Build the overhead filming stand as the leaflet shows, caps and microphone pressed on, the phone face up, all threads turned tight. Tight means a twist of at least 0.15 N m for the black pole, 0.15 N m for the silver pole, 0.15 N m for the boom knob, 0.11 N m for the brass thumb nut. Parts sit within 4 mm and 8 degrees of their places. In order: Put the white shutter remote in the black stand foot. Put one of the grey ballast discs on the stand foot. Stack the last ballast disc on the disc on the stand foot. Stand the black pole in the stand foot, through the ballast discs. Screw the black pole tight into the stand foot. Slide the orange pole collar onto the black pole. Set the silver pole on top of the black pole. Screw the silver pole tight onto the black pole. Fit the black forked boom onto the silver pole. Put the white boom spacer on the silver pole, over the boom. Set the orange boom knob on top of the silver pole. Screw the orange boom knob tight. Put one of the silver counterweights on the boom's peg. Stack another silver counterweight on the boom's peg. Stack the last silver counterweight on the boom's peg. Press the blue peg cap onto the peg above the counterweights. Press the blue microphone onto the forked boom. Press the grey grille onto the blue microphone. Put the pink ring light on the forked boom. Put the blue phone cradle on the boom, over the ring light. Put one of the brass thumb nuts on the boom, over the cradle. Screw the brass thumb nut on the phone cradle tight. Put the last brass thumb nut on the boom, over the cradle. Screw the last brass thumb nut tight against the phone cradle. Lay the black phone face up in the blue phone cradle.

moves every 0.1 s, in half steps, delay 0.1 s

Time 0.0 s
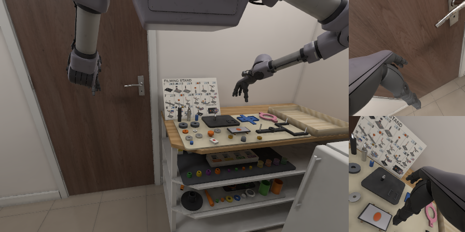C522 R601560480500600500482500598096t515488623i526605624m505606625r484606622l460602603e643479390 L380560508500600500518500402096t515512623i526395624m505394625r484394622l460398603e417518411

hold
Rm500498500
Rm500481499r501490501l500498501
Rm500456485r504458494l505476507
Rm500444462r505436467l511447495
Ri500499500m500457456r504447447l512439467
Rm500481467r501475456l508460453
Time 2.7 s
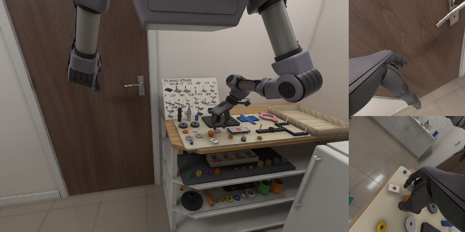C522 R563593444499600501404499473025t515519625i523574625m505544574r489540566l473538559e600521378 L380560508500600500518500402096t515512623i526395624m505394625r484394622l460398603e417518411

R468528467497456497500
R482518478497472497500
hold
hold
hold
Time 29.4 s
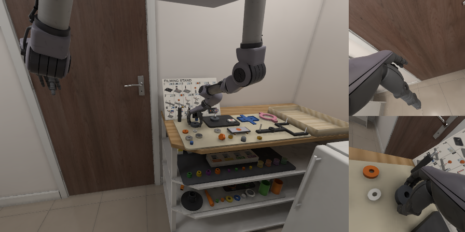C522 R538607487500600500418500557054t515510624i523579625m505580626r489540566l473537560e573516408 L354545455500600500544500410096t515512623i526395624m505394625r484394622l460398603e416503372

Rt500506500i500498500m500498500
Rt501519498i500494499m500493498r500501498l500500498
Rt502530495i499489498m500488497r500500497
Rt502530494i499487498m500486496l500500497
R498500501500498500500t502530494i499485498m500484496r500500497
R501486502r500500497l500500498
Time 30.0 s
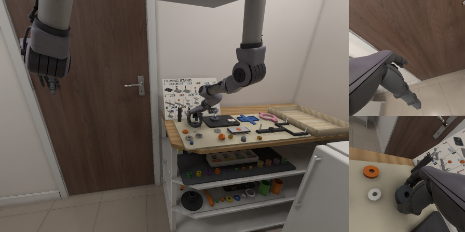C522 R538607487500600500418500557050t515514624i523578625m505579625r489540563l473537557e573516408 L354545455500600500544500410096t515512623i526395624m505394625r484394622l460398603e416503372

R505464503500500500500l500500498
R529448513t503530493r500500497l500500498
R563442526
R590440538m500485496r500501497l500501498
R601442542
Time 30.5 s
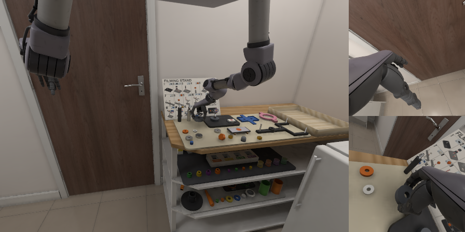C522 R549595492500600500418500557050t515514624i523578625m505579625r489540558l473538554e587513408 L354545455500600500544500410096t515512623i526395624m505394625r484394622l460398603e416503372

R597448540
R597448540i499485497r500501499l500501498
R581466532
R555498523
R527516511r500501499l500501499
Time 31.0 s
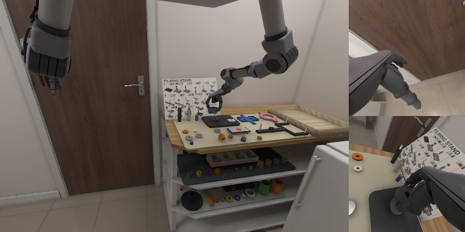C522 R570585500500600500418500557050t515514624i523578625m505579625r488542557l473539552e604504415 L354546455500600500544500410096t515512623i526395624m505394625r484394622l460398603e416503372

R509510505
hold
hold
hold
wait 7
R500510500
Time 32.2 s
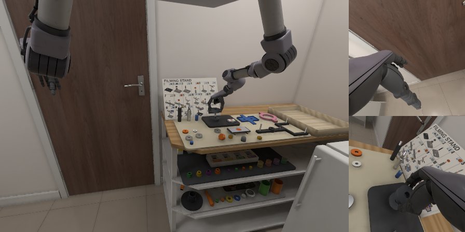C522 R572587501500600500418500557050t515514624i523578625m505579625r488543556l472540551e604503417 L354545455500600500544500410096t515512623i526395624m505394625r484394622l460398603e416503372

R500522500
R500524500
R500520500
R500524500
R500532500
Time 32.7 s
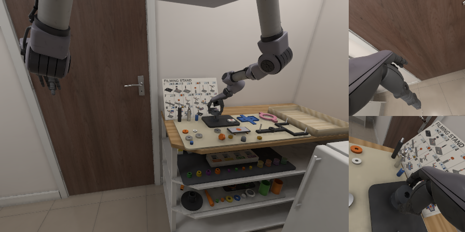C522 R572593501500600500418500557050t515514624i523578625m505579625r488543556l472540551e600505419 L354545455500600500544500410096t515512623i526395624m505394625r484394622l460398603e417503372

R500530500
R500522500
R500512500
hold
hold
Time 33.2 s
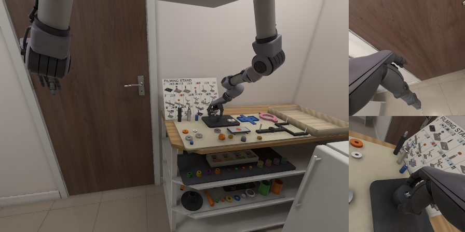C522 R572599501500600500418500557050t515513624i523578625m505579625r488543556l472540551e596507422 L354545455500600500544500410096t515512623i526395624m505394625r484394622l460398603e417503372

hold
Rt502516498i499493499m500492498
Rt500499500i500499500m500499500
Ri500501500m500501500
hold
Rt500501500i500501500m500501500
Rt500499500i500501500m500501500
Rt500496500i500505500m500505500
R501496502t500493500i501508500m500508500r500498505l500499504
R498478501r500499505l501498505
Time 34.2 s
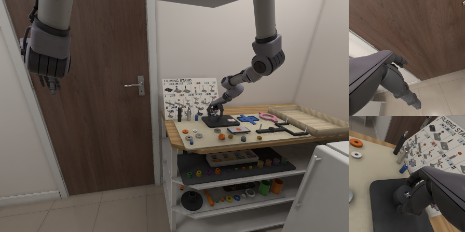C522 R572599501500600500418500557059t514509624i524582625m505583626r488543556l472540551e597507421 L354545455500600500544500410096t515512623i526395624m505394625r484394622l460398603e416503372

R487456500t501497500r500500506l501498507
R459440500m500501500r500499506
R426436501l500500503
R406434502t500501500
R402434503r500500502l500500501
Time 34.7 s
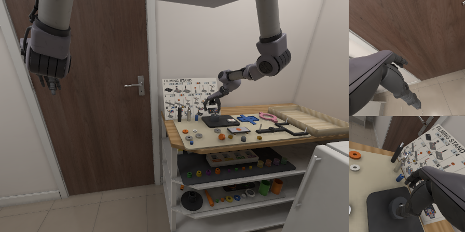C522 R561586501500600500418500557068t515505624i524588625m505589625r489540565l473538559e597508415 L354545455500600500544500410096t515512623i526395624m505394625r484394622l460398603e416503372

R399436502r500500501
R393440505
R391456506
R384468509
R382484511
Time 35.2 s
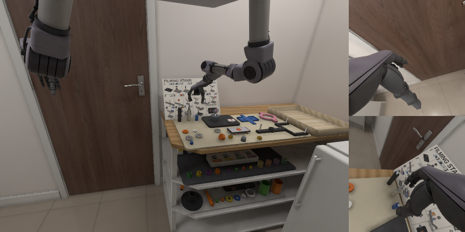C522 R534571502500600500418500557068t515505624i524588625m505589625r489540566l473538559e575515414 L354545455500600500544500410096t515512623i526395624m505394625r484394622l460398603e417503372

R391498511
R424518508
R458532503
R484526500
R496510501
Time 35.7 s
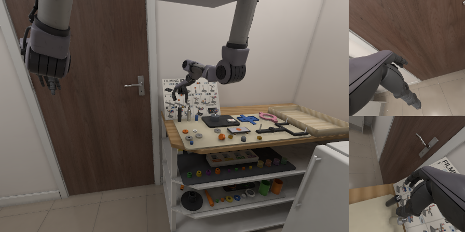C522 R514574504500600499418501557068t515505624i524588625m505589625r489540566l473538559e557516416 L354545455500600500544500410096t515512623i526395624m505394625r484394622l460398603e417503372

hold
hold
hold
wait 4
R500520500t500504500i500496500m500497500
R500540500t500507500i499493500m500493500
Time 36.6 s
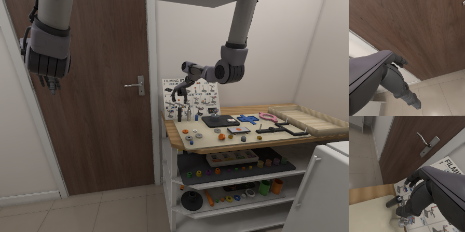C522 R513575504500600500418500557068t515505624i524588625m505589625r489540566l473538559e557516416 L354545455500600500544500410096t515512623i526395624m505394625r484394622l460398603e416503372

R500552500t500510500i499490500m500490500
R500550500t500505500i500495500m500495500
R500542500t500504500i500495500m500495500
R500528500t500503500m500496500
R500514500t500499500i500499500m500499500
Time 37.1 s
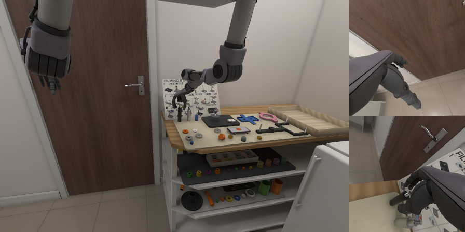C522 R514586504500600500418500557050t515514624i523579625m505580626r489540566l473538559e556515418 L354545455500600500544500410096t515512623i526395624m505394625r484394622l460398603e416503372

Rt500507499i500496499m500496499r500500499
Rt500501500i500499500m500499500r500499500
Rt500504500i500498500m500497500r500499500
Rt500500501m500499500r500500501
Rt500504500i500496500m500496500
Rt500505500i500496500m500495500
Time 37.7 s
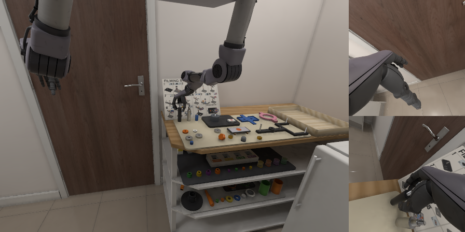C522 R514588504500600500418500557041t515519625i523574625m505574625r489540566l473538559e556515419 L354545455500600500544500410096t515512623i526395624m505394625r484394622l460398603e416503372

Rt500505500i500496500m500495500
Rt500505500i500496500m500495500
Rt500504500i500496500m500495500
Rt500504500i500496500m500495500
Rt500505500i500496500m500495500
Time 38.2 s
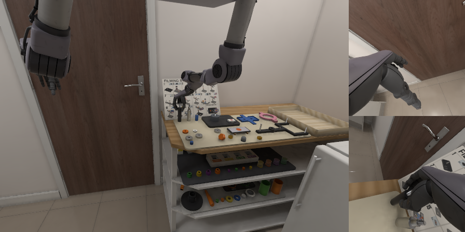C522 R514588504500600500418500557027t515525625i522568625m505567625r489540567l473538559e556515419 L354545455500600500544500410096t515512623i526395624m505394625r484394622l460398603e416503372

Rt500505500i500496500m500495500
Rt500505500i500496500m500495500
Rt500499500i500496500m500499500
Ri500495500m500500499
Rt500503499i500499500m500498499
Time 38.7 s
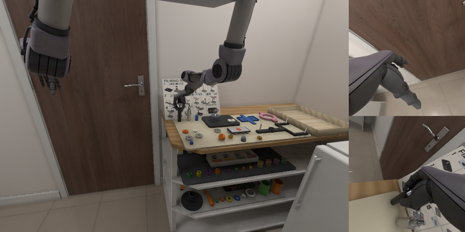C522 R513588504500600500418500557021t515527625i522562625m505563626r489540567l473538559e556515419 L354545455500600500544500410096t515512623i526395624m505394625r484394622l460398603e416503372

Rt501515497i500497499m500493498r500500498l500500499
Rt502524493i499493497m500490496r500500497l500500497
Rt502523493i499491497m500489496
Ri499490497m500488495r500500497
Rr500500497l500500498
R500496500l500500498
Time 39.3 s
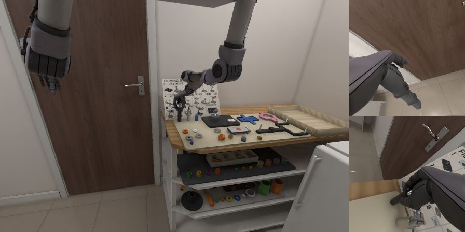C522 R514588504500600500418500557017t516531625i522562625m505563626r489540563l473538556e556515419 L354545455500600500544500410096t515512623i526395624m505394625r484394622l460398603e416503372

R500476500i499491497r500500497l500500498
R503450497l500501498
R520426489r500501497l500501498
R544414475t501522493m500487495r500501497l500501498
R572422462500502500500t502525491i499489496m500486494l500501498
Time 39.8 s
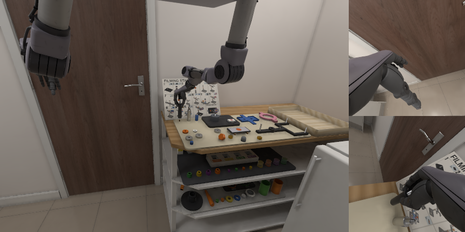C522 R515578503500600500418500557017t516530625i522562625m505562626r489540559l473538553e558516415 L354545455500600500544500410096t515512623i526395624m505394625r484394622l460398603e416503372

R591442454t502527489i499488495m500485493r500501498
R606462465t503529488i499487495m500484492l500501499
R615472483r500501499l500501499
R622482504t503528489r500501499
R618494518
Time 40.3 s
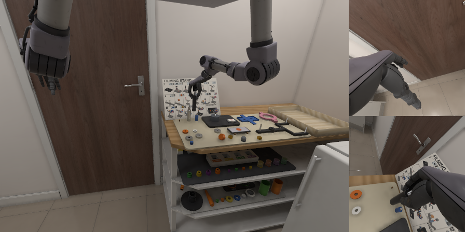C522 R539564495500600501418500557016t515531624i522561625m505562626r488542556l472540551e589512407 L354545455500600500544500410096t515512623i526395624m505394625r484394622l460398603e416503372

R615498525
R610498527500502500500
R587498522
R564500515
R535502508
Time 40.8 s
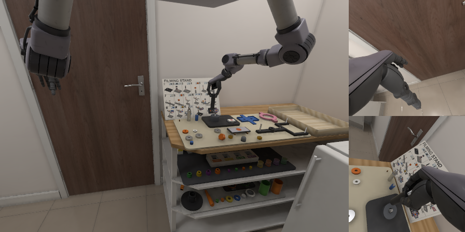C522 R570563500500600500419500558016t515531624i522561625m505562626r488543555l472540551e620491416 L354545455500600500544500410096t515512623i526395624m505394625r484394622l460398603e416503372

hold
R500500500
hold
hold
hold
hold
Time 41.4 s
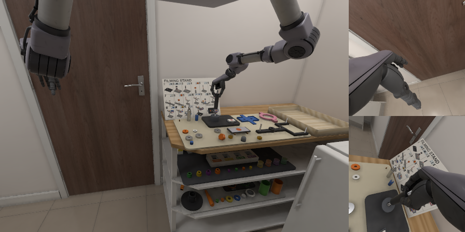C522 R572563501500600500419500558016t515531624i522561625m505562626r488543555l472540551e621490416 L354545455500600500544500410096t515512623i526395624m505394625r484394622l460398603e416503372

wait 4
R500516500502500499500
R500532497503500500500
R499538496503500500500
R502532499
R500526500502500499500
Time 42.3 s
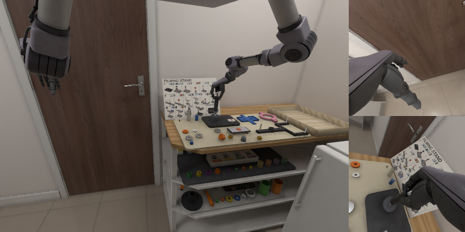C522 R573569501500600502418499558016t515531624i522561625m505562626r488543555l472540551e617495415 L354545455500600500544500410096t515512623i526395624m505394625r484394622l460398603e417503372

R500518500
R500516500i499488496m500483491
R500512500
R499508498
hold
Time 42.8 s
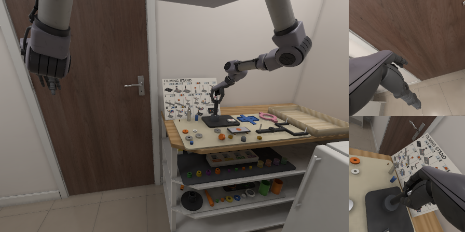C522 R573574501501600502418499558016t515531624i522561625m505562625r488543555l472540551e614497414 L354545455500600500544500410096t515512623i526395624m505394625r484394622l460398603e417503372

hold
R500502500500538500500
R500502500500574500500
R500502500502592499500
R498502501502596499500
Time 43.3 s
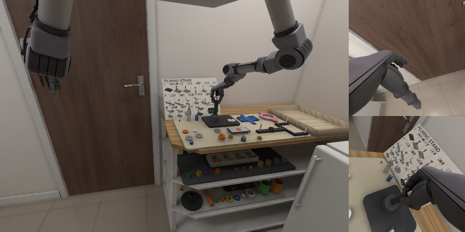C522 R573574501501600501443500582016t515531624i522561625m505562625r488543555l472540551e608503406 L354545455500600500544500410096t515512623i526395624m505394625r484394622l460398603e416503372

R498502501502600499500
R500502500502604499500
R500502500502608499500
R501502502502608499500
R501502502500610497500
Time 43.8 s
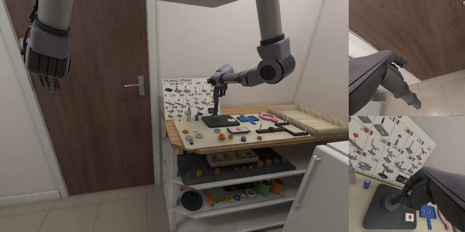C522 R572574501502600500531499595016t515531624i522561625m505562625r488543555l472540551e585514401 L354545455500600500544500410096t515512623i526395624m505394625r484394622l460398603e417503372

R503502500499608498500
R503502500499610498500
R502502499499606498500
R502502499499602498500
R503502497499592498500
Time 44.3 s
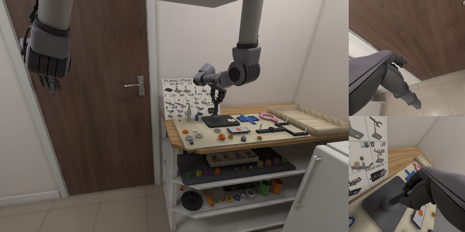C522 R573574502501600499596500527016t516531624i522561625m505562625r488543555l472540551e566515419 L354545455500600500544500410096t515512623i526395624m505394625r484394622l460398603e417503372

R500500497499562498500
Rt501527489
hold
hold
hold
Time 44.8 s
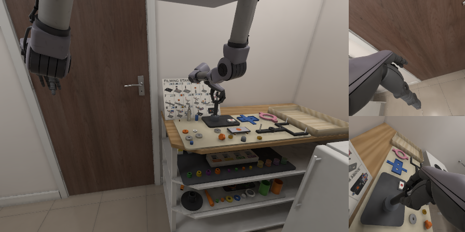C522 R573574502501600498600499490016t516531624i522561625m505562625r488543555l472540551e563514426 L354545455500600500544500410096t515512623i526395624m505394625r484394622l460398603e417503372

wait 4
R500502497t500517495i500493498m500489496
Rt500503499i500499499m500498499
Rt500499500i500501500m500501500
hold
Rt500499500i500501500m500501500
R500500497501492502500i500501500
R500500497501462502500t499497500i500504500m500504500
R500500500501430502500t499495500i501505500m500505500r500498504l500499503
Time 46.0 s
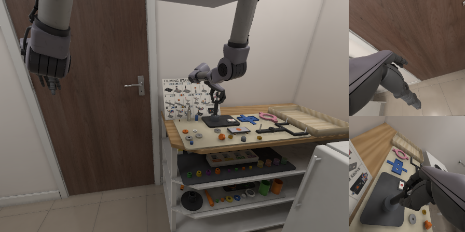C522 R573574502500600498600500495022t516528625i522564625m505564625r488543555l472540551e564515422 L354545455500600500544500410096t515512623i526395624m505394625r484394622l460398603e416503372

R500500500501408502500m500503500r500497506l500499504
R501498502503396500500t500499500i500502500m500501500r500498508l500499505
R500498500503392500500l500499505
R500498500503390503500r500500504l500499504
R498498501503392503500t500501500r500500503l500499503
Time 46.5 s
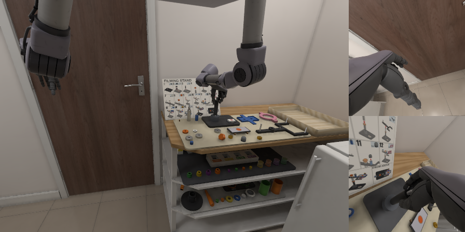C522 R573574501501600499568500573029t515525625i522569625m505568625r489540564l473538557e580515404 L354545455500600500544500410096t515512623i526395624m505394625r484394622l460398603e416503372

R498498501501392502500
R497498500501392502500
R498496501501392502500l500500501
R500496500501396502500
R500496500501398502500
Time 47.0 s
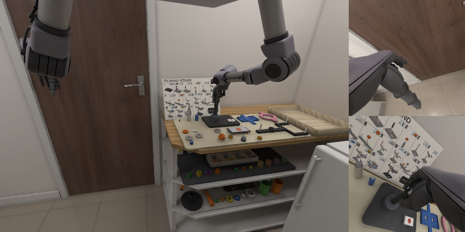C522 R573574501501600499478501598028t515525625i522569625m505568625r489540566l473538559e604506403 L354545455500600500544500410096t515512623i526395624m505394625r484394622l460398603e416503372

R500496500500398503500
R501496502500400503500
R500496503500398503500
R500496503500396503500
R500494503500394503500
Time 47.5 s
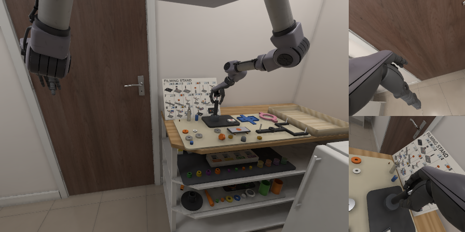C522 R573575501501600500413501550028t515525625i522569625m505568625r489540566l473538560e613497417 L354545455500600500544500410096t515512623i526395624m505394625r484394622l460398603e417503372

R501496502500392503500
R498496501498394501500
R498496501498404501500
R498496501498434501500
R500498500499470498500
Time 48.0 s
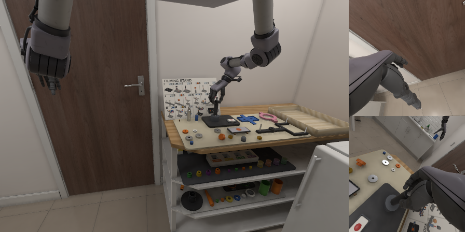C522 R573574501500600501408500461028t515525625i522569625m505568625r489540566l473538560e598499438 L354545455500600500544500410096t515512623i526395624m505394625r484394622l460398603e417503372

R500500500499492498500
hold
hold
Rt500502500m500499500
Rt500505500i500497500m500496500
Rt500506500i500496500m500495500
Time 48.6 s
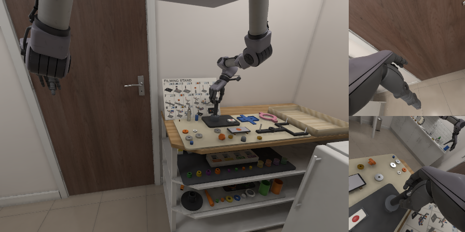C522 R573574501500600500414500449027t515526625i522569625m505568625r489540566l473538560e594500441 L354545455500600500544500410096t515512623i526395624m505394625r484394622l460398603e416503372

Rt500501500i500496500m500495500
R500500500i500496500m500495500
Ri500496500m500495500
Ri500496500m500497500
Ri500496500m500500499
